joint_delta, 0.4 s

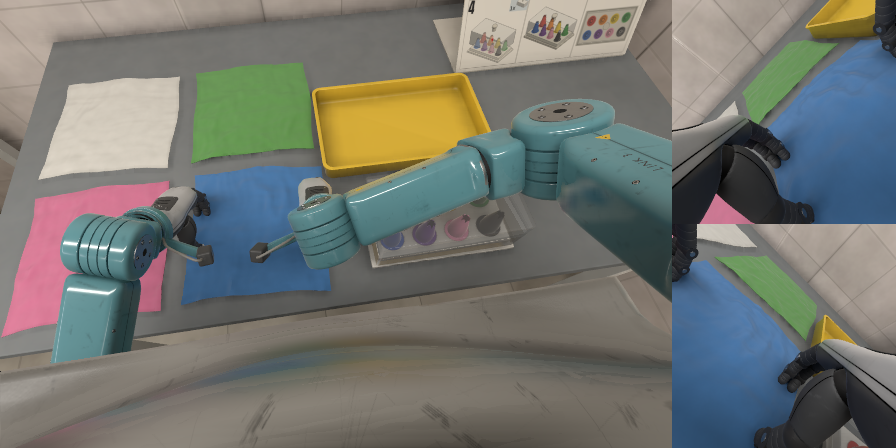R joints 63 15 -102 114 17 -97 106, 365 -9 16, 0 0 -100, 100 -6 0, 57, tips 15 11 124, 21 83 125, 4 83 125. L joints -5 13 -13 130 1 -79 16, 380 196 16, 0 0 -100, -100 6 0, 57, tips 15 -11 124, 21 -83 126, 4 -83 125. Torso joints 334. Base. Head -9 66. Camera 118 -9 547, 40 -6 -91, -15 -99 0

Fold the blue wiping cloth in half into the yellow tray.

R495500497491494508500501t500500501i500500500m500500500 L499500500493499509500501t500500500i500500500m500499500 B500500500 E500500
